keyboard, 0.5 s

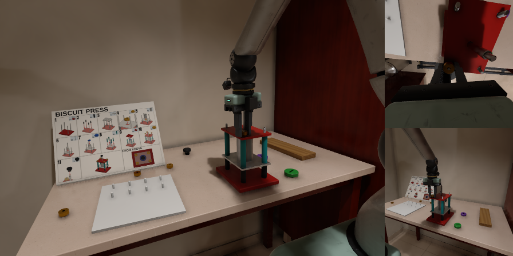R 149 194 682, 0 100 0, 86 0 50, 27. Base. Camera 387, -1 24 97, 100 6 0

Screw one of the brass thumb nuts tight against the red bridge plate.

> q6 z15
